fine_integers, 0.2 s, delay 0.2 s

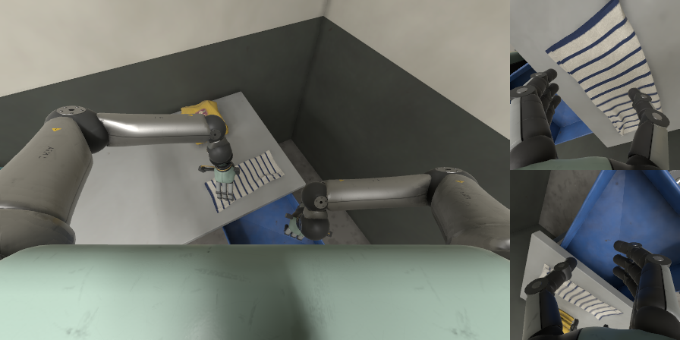R 307 -157 874, 31 -1 -95, -89 35 -29, 56, tips 0 -38 145, 23 36 146, 0 36 147, -23 36 147. L 454 108 885, -1 0 -100, 99 -12 -1, 109, tips 0 63 146, 23 -64 147, 0 -64 147, -23 -63 147. Base. Head 0 60. Camera 122 -1 1584, 49 0 -87, 0 -100 0
30749,-15659,87443,-16416,23650,-2727,5598,0,-3762,14485,2303,3607,14621,0,3606,14671,-2303,3612,14674,45424,10840,88500,-23468,-20860,121,10898,0,6252,14626,2303,-6358,14705,0,-6416,14714,-2303,-6323,14706,0,0,0,8,10499

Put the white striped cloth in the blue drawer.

34121,-12492,88056,-15012,25279,-2163,5859,0,-3862,14485,2303,3764,14620,0,3763,14670,-2303,3651,14678,48948,9402,88575,-25137,-18764,145,10378,0,6108,14518,2303,-5924,14680,0,-5963,14679,-2303,-5996,14712,-6,-5,1,17,10473
